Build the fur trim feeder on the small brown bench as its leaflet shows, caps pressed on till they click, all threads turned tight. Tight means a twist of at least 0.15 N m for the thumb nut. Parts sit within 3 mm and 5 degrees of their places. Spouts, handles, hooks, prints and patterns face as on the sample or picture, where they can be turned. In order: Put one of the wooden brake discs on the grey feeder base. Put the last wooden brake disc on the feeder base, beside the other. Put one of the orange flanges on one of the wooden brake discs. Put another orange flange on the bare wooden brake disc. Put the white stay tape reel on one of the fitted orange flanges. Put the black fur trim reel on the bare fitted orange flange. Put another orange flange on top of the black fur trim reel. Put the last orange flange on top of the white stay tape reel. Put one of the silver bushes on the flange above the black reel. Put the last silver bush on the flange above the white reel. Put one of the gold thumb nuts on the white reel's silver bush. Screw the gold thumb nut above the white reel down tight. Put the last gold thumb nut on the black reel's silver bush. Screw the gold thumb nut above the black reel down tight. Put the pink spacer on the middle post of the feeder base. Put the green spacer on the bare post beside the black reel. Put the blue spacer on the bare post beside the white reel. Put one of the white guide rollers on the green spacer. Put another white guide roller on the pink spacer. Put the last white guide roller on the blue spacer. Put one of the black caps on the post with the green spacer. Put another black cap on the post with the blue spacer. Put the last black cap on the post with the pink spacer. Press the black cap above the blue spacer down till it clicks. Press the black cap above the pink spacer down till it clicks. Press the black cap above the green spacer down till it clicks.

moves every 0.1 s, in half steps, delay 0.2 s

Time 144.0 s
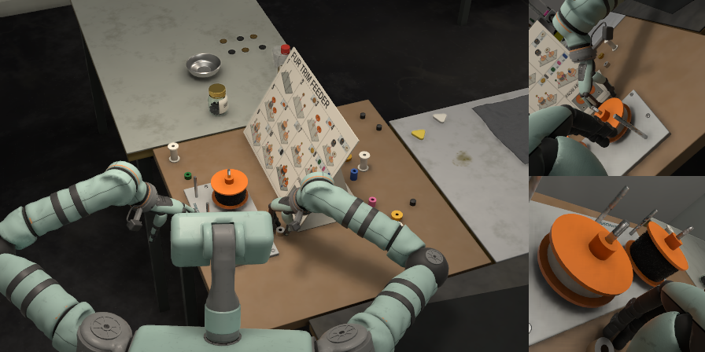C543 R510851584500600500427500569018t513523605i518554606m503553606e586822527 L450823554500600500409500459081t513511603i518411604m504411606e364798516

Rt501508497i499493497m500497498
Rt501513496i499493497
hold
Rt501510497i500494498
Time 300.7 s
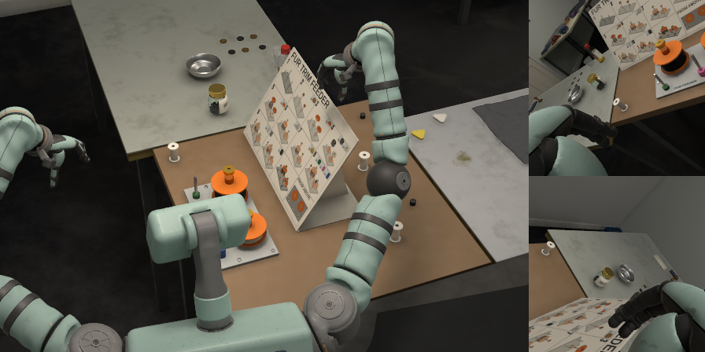C543 R541773619498600501439498579046t513510604i518569605m503569605e564781551 L394793572500600500446500416081t513511603i518411604m504411606e357789497

R551584546501512497500
R540590542501510497500
R536594538501510497500
R531596533501510497500
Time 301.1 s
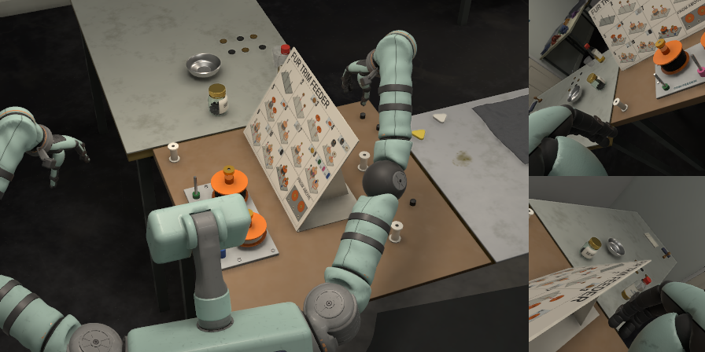C543 R555787631499600500446499584046t513510604i518569605m503569605e564785553 L394793572500600500446500416081t513511603i518411604m504411606e357789497

R527598531502508499500
R526598527500508500500
R519598519500508500500
R510598511
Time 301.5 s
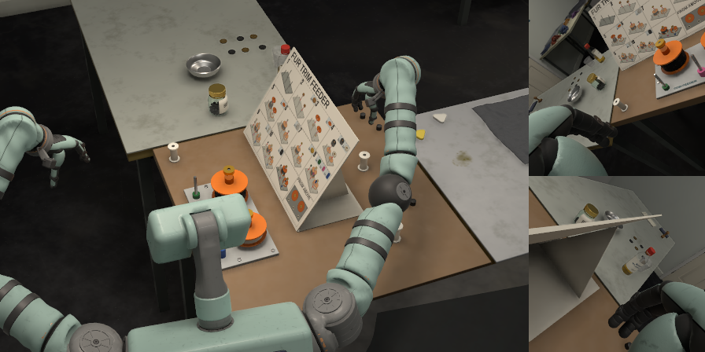C543 R563809640500600500452500588046t513510604i518569605m503569605e568796555 L394793572500600500446500416081t513511603i518411604m504411606e357789497

R505588502
R501572497
R497550495
R497530495
